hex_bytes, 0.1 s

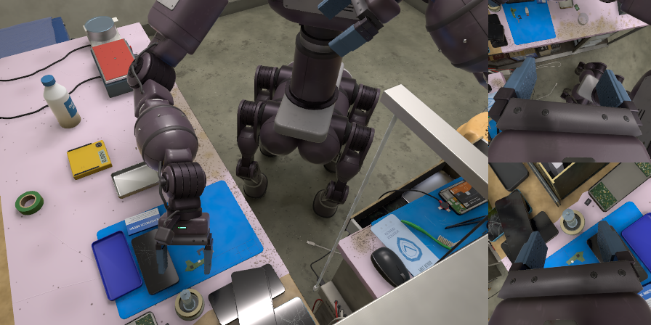R -121 701 279, -1 70 -71, -100 0 1, 79. L 162 366 592, -68 73 3, -7 -10 99, 94. Camera 811, 0 79 61, 100 0 0

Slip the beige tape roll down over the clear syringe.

83180074680080080000E800800800800800800000
